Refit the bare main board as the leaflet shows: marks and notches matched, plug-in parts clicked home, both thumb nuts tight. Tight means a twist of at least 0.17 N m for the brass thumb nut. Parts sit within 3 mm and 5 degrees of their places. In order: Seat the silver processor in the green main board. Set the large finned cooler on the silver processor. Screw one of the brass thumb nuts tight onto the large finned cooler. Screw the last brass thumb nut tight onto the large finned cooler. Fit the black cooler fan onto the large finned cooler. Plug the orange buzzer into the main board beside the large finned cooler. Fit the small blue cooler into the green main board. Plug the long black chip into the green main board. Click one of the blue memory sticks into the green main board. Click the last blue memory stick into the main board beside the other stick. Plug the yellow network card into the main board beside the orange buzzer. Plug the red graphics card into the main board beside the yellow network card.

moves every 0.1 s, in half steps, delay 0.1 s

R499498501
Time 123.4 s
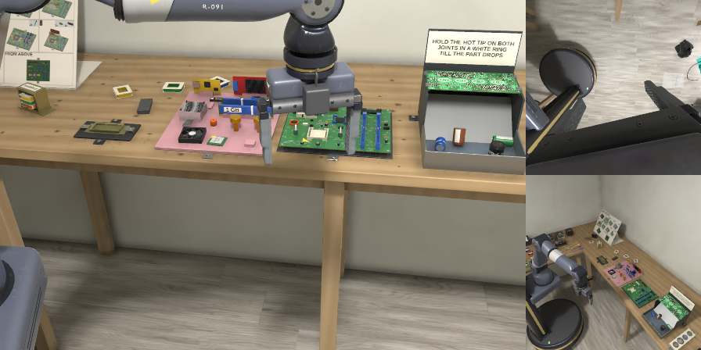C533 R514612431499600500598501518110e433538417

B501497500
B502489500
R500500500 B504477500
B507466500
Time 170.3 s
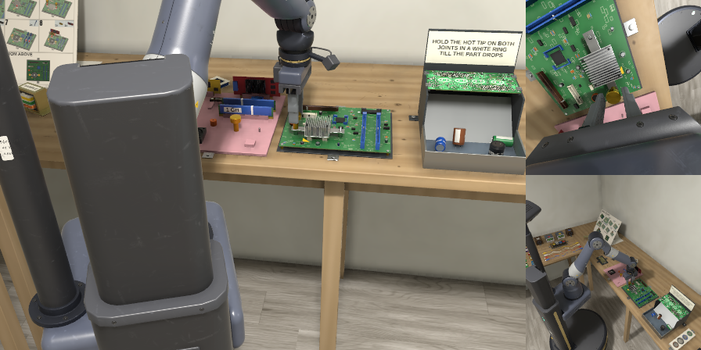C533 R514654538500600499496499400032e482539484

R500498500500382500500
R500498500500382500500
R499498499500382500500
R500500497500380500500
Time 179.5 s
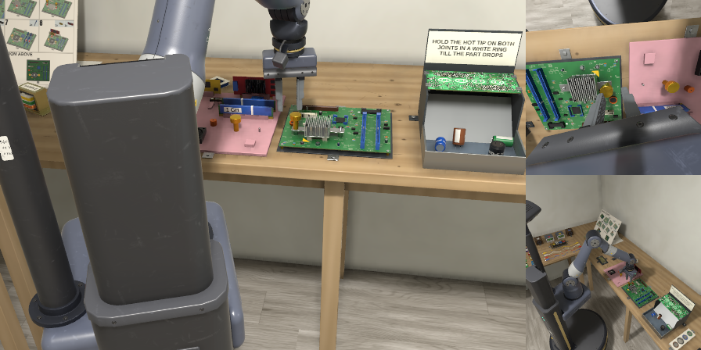C533 R509649539500600499403500478031e479536482

R466500507501408501500
R466498507500406500500
R466498507500404500500
R466500507500406500500
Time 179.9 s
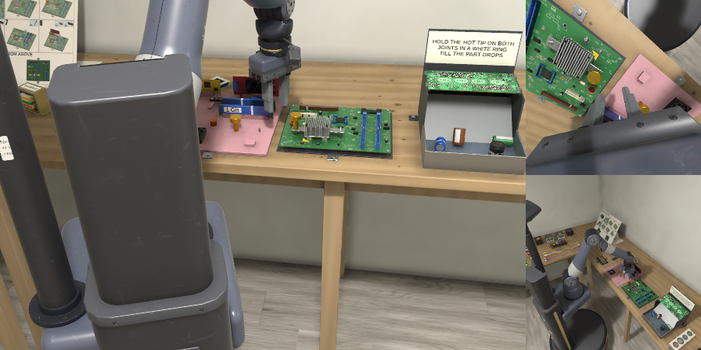C533 R501649541500600499440500420034e475535482

R466500507500406500500
R466500507500406500500
R465498509501404501500
R465498509501406501500
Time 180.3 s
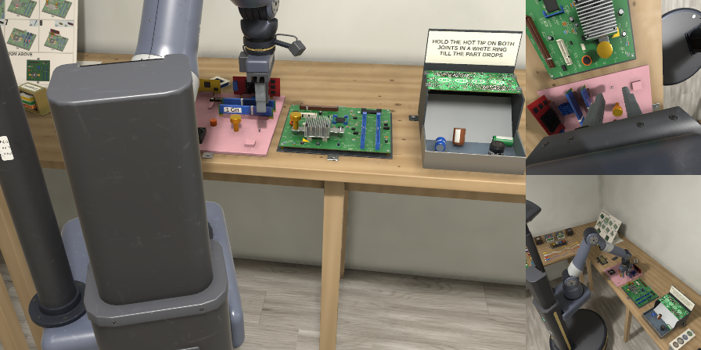C533 R494649542500600500507500400034e472535482

R466498507500406500500
R466500507500404500500
R466500507500404500500
R466502507500408500500
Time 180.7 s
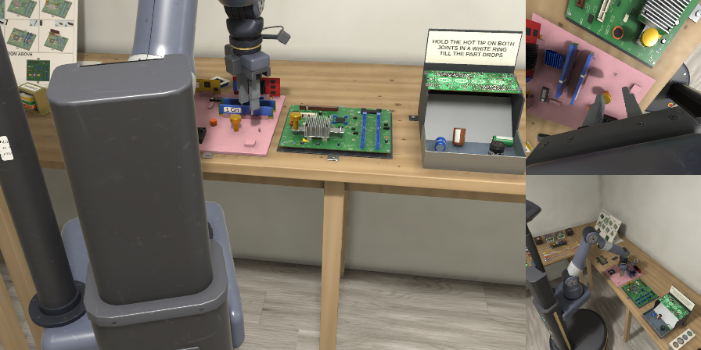C533 R486649544500600500571500429034e469534483

R468510507500412500500
R473520506499420501500
R481522503499444501500
R489518502500470500500
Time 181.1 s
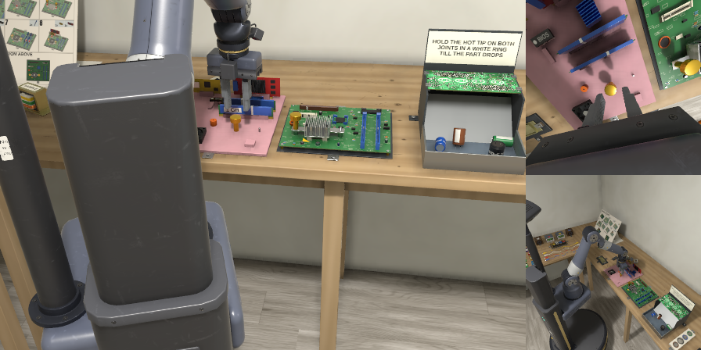C533 R480652546500600499598500478034e467536486

hold
R499502499500498500500
hold
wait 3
R501498499
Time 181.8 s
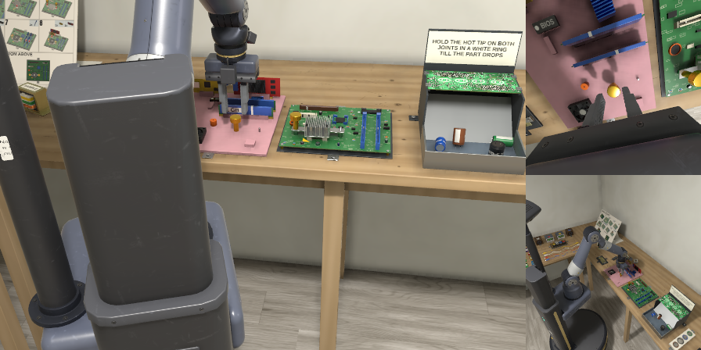C533 R480654546500600499599500483034e467536487

hold
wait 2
R500508497
R500516497
R501522499
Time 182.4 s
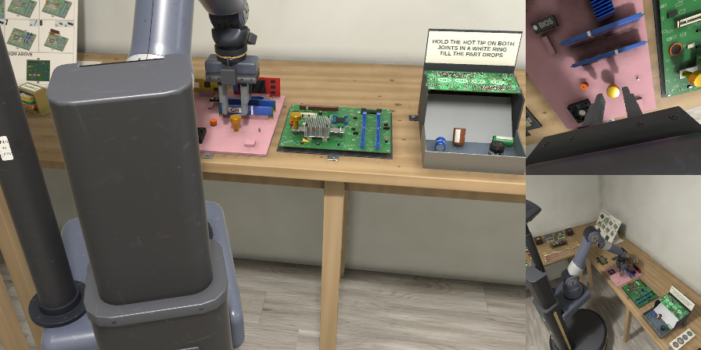C533 R480655546500600499599500483034e467537488

R500524500
R500516500
R500506500
R501502499
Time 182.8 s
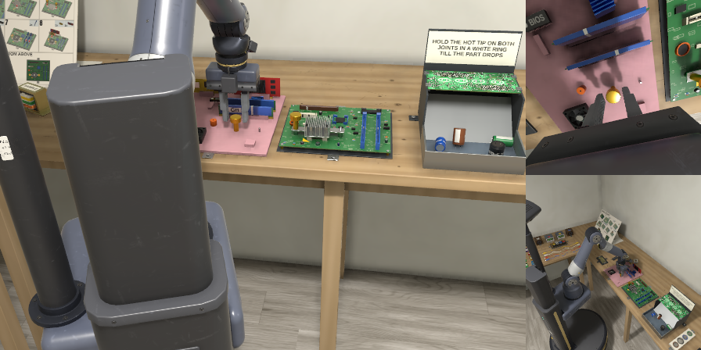C533 R480659546500600499599500483034e468539490

hold
R499500499500500500478
R499498499
hold
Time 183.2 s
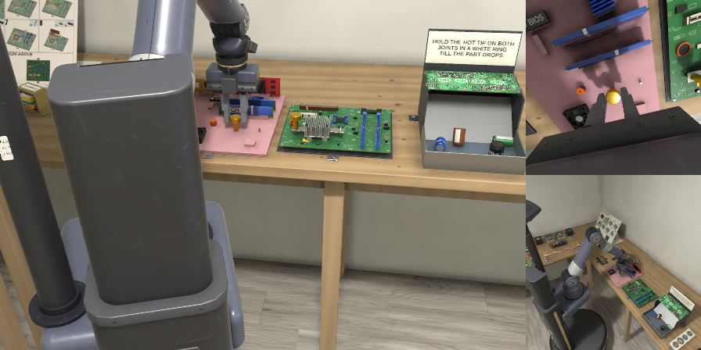C533 R480659546500600499599500483024e468539490

hold
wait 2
R501488499
R501474499500498500500
R506448497503492500500
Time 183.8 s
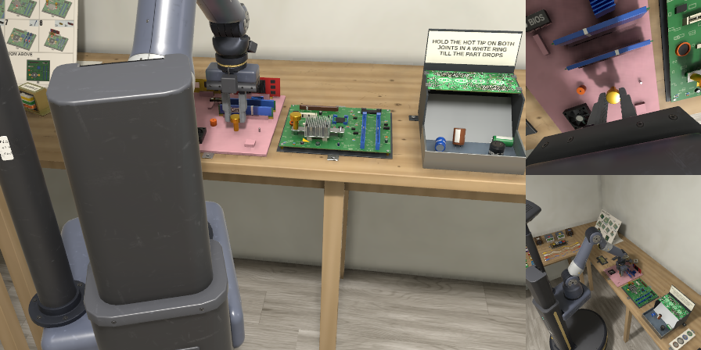C533 R480658546500600499599500484023e467538488

R517428495501482499500
R537432491500458500500
R559450488499434501500
R574474484500418500500
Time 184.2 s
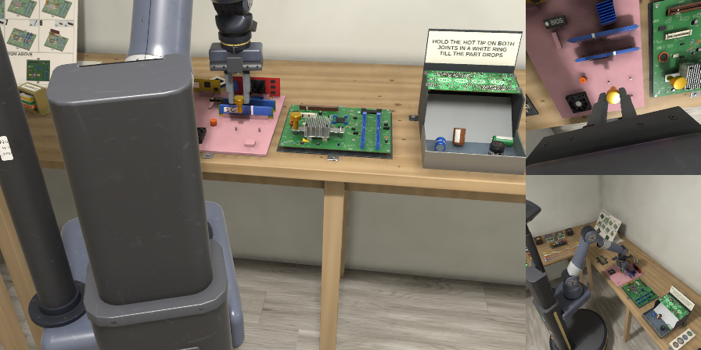C533 R486644544500600500600500507023e469533480

R580490482500408500500
R582498483500404500500
R582500483500404497500
R583500482500404497500
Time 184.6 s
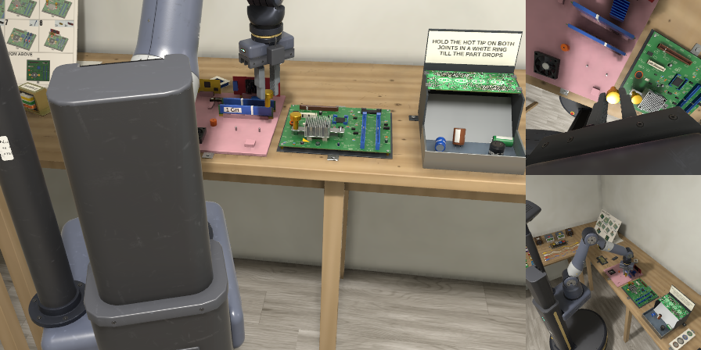C533 R503642541499600499573501568023e476534479

R582500480500404500500
R582500480500404500500
R580500482501406499500
R582502483500404500500
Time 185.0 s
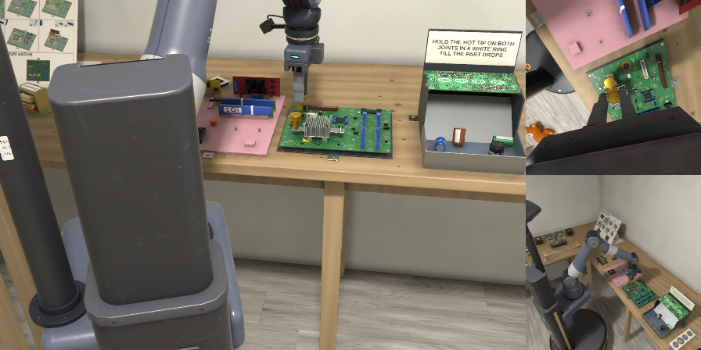C533 R521642537499600499510501599023e484536479

R579508483500406500500
R565524485501424499500
R549538488501444499500
R524534494499468499500
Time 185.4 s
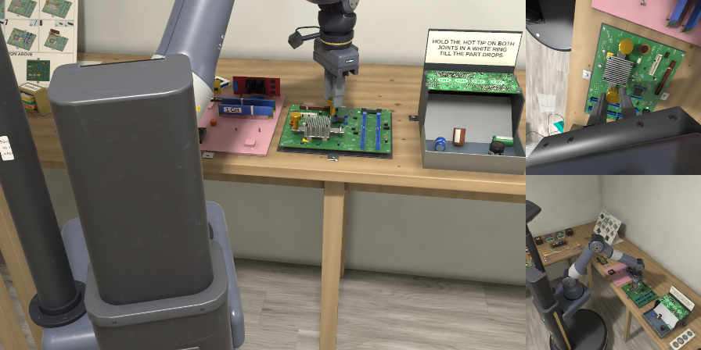C533 R536646534499600499450500587023e493541481

R506522497
R499508499
hold
hold
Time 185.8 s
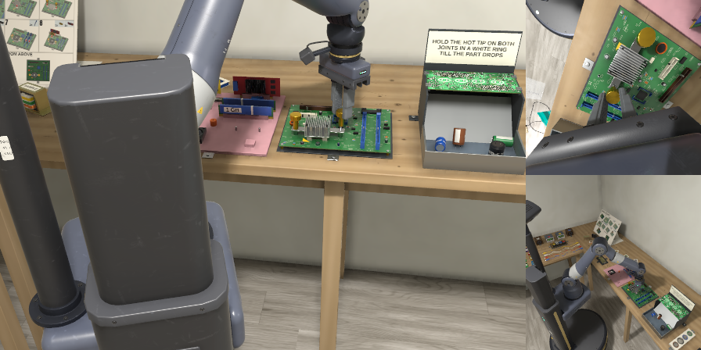C533 R538651534500600499443501582023e494543482

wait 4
R497502500
R497506500503498500500
R497508500
R499508499500500500500
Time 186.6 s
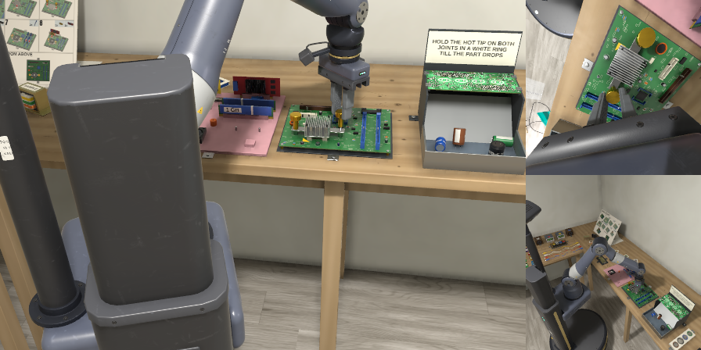C533 R538652534500600500442500581023e494543482

R500508500
R500506500500508500500
R499504499500550500500
R499502499500594500500
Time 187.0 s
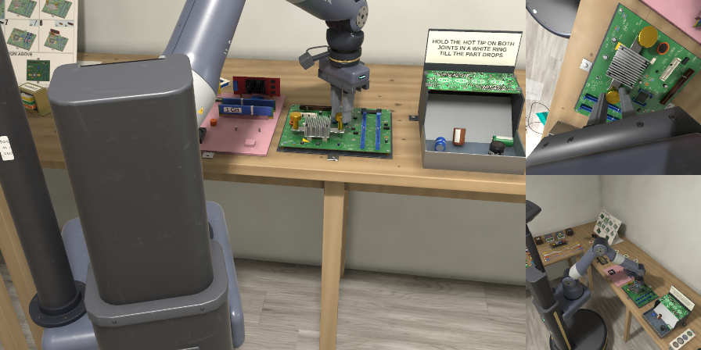C533 R538653534500600499448500585023e495544483

R499500499500614500500
R499500499500618500500
R499500499500618500500
R499500499500618500500
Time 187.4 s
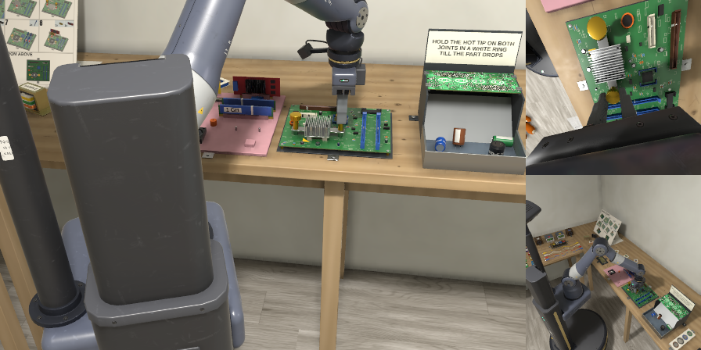C533 R538653534500600499529501596023e495543483

R499500499500620500500
R499500499500618500500
R499500499500620500500
R499500499500618500500
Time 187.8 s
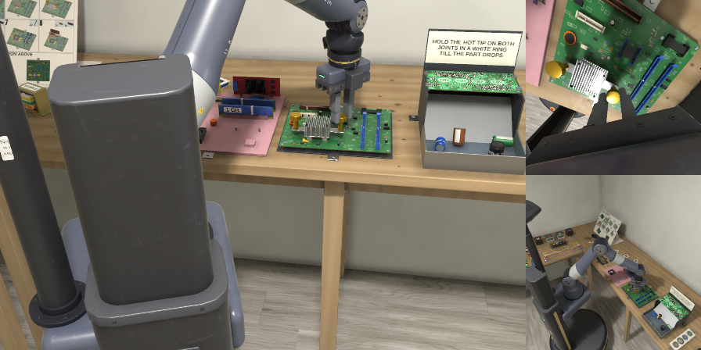C533 R538653534500600500593500537023e495543483

R499500499500618500500
R499500499500618500500
R499500499500618500500
R499500499500618500500
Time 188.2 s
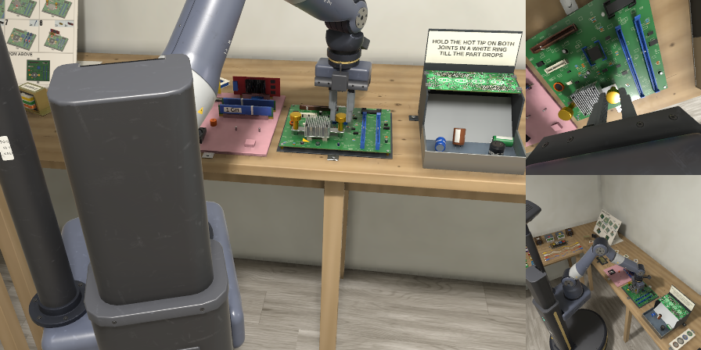C533 R538653534500600500588500452023e495543483

R499500499500620500500
R499500499500618500500
R499500499500618500500
R499500499500620500500
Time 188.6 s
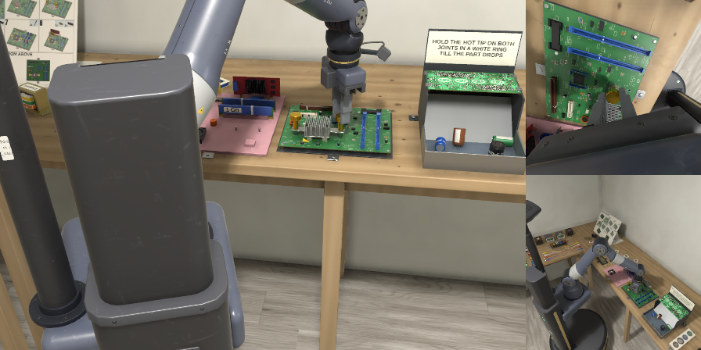C533 R538653534500600499517499401023e495543483

R499500499500618500500
R500500500500614500500
R500500500500584500500
R499500499500556500500
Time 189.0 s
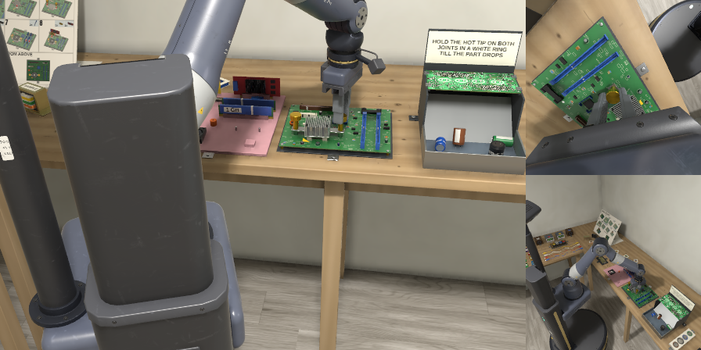C533 R538653534500600499438499422023e495544483

R499500499500542500500
R499500499500540500500
R499500499500540500500
R499500499500544500500
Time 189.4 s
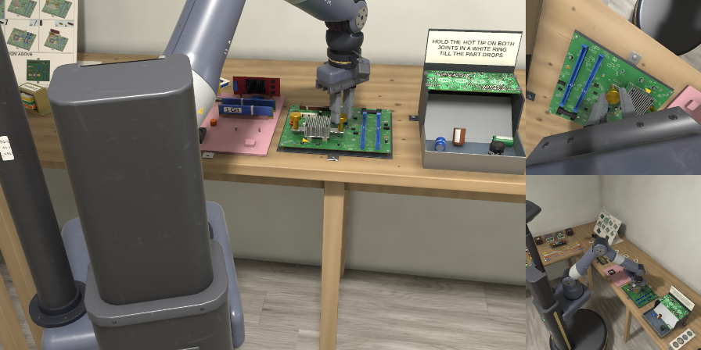C533 R538653534500600499416500446023e495544483

R499500499500572500500
R500500500500600500500
R500500500500616500500
R500500500500612500500
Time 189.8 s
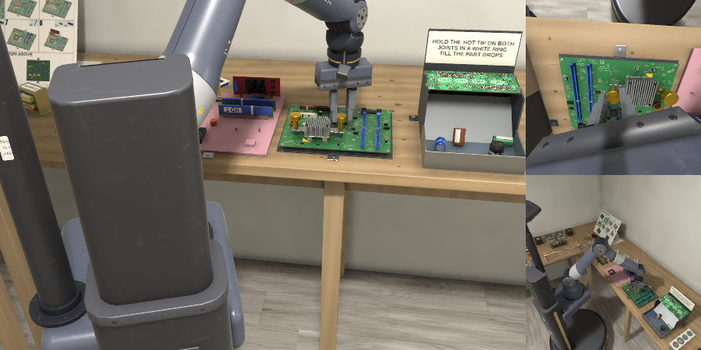C533 R538653534500600499400500504023e495544483

R499500499500570500500
hold
hold
R499500499500500500500
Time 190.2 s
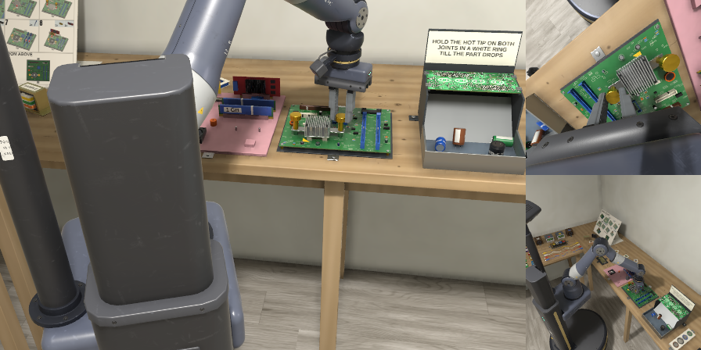C533 R538654534500600499410500544023e495544483

hold
R499500499500492500510
R499500499500450500509
R499500499500406500500
R500498500500386500500
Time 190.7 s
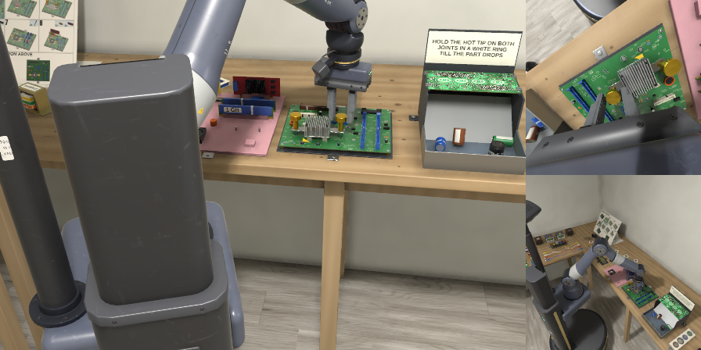C533 R538654534500600499402500520032e495544483

R500498500500384500500
R500498500500380500500
R499500499501380501500
R499500499501380501500
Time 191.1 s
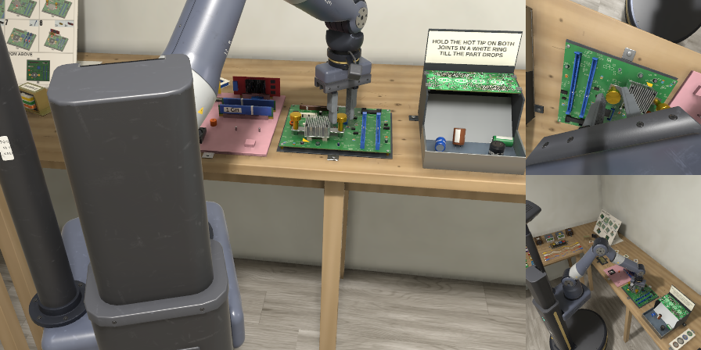C533 R538654534500600499423499437032e495544483

R499498499500384500500
R500498500500382500500
R500498500500380500500
R499500499500380500500
